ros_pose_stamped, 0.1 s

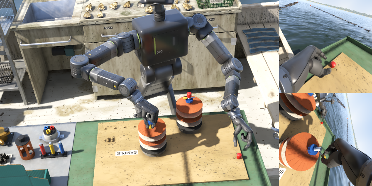R 529 -280 221, 38 -20 -90, 46 89 0, 2, tips 16 34 124, 16 56 126, 7 45 64, -10 42 57, -22 41 53. L 689 135 56, 53 -51 -67, -69 -72 0, 22, tips 15 -21 125, 15 -73 126, 6 -44 74, -10 -40 66, -21 -39 60. Base. Camera 1807 -693 1538, -74 22 -64, 34 94 -8
right_pose: {position: {x: 0.5289, y: -0.2801, z: 0.2206}, orientation: {x: 0.233, y: 0.947, z: -0.052, w: 0.214}}
right_gripper: {position: 0.0018}
right_thumb: {thumb_x: 0.0157, thumb_y: 0.0338, thumb_z: 0.1245}
right_index: {index_x: 0.0160, index_y: 0.0563, index_z: 0.1257}
right_middle: {middle_x: 0.0065, middle_y: 0.0451, middle_z: 0.0643}
right_ring: {ring_x: -0.0099, ring_y: 0.0423, ring_z: 0.0575}
right_little: {little_x: -0.0216, little_y: 0.0408, little_z: 0.0527}
left_pose: {position: {x: 0.6890, y: 0.1354, z: 0.0559}, orientation: {x: 0.848, y: -0.343, z: 0.375, w: 0.151}}
left_gripper: {position: 0.0219}
left_thumb: {thumb_x: 0.0150, thumb_y: -0.0213, thumb_z: 0.1249}
left_index: {index_x: 0.0150, index_y: -0.0727, index_z: 0.1255}
left_middle: {middle_x: 0.0058, middle_y: -0.0435, middle_z: 0.0740}
left_ring: {ring_x: -0.0100, ring_y: -0.0400, ring_z: 0.0659}
left_little: {little_x: -0.0212, little_y: -0.0393, little_z: 0.0595}
base: {forward: 0.0000, left: 0.0000, turn_left: 0.000}

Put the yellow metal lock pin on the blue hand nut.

right_pose: {position: {x: 0.5235, y: -0.2772, z: 0.2208}, orientation: {x: 0.233, y: 0.947, z: -0.052, w: 0.214}}
right_gripper: {position: 0.0000}
right_thumb: {thumb_x: 0.0170, thumb_y: 0.0417, thumb_z: 0.1224}
right_index: {index_x: 0.0171, index_y: 0.0496, index_z: 0.1235}
right_middle: {middle_x: 0.0065, middle_y: 0.0445, middle_z: 0.0645}
right_ring: {ring_x: -0.0100, ring_y: 0.0425, ring_z: 0.0573}
right_little: {little_x: -0.0212, little_y: 0.0406, little_z: 0.0532}
left_pose: {position: {x: 0.6979, y: 0.1285, z: 0.0487}, orientation: {x: 0.848, y: -0.343, z: 0.375, w: 0.151}}
left_gripper: {position: 0.0222}
left_thumb: {thumb_x: 0.0152, thumb_y: -0.0210, thumb_z: 0.1249}
left_index: {index_x: 0.0155, index_y: -0.0726, index_z: 0.1255}
left_middle: {middle_x: 0.0057, middle_y: -0.0435, middle_z: 0.0741}
left_ring: {ring_x: -0.0101, ring_y: -0.0401, ring_z: 0.0658}
left_little: {little_x: -0.0213, little_y: -0.0393, little_z: 0.0593}
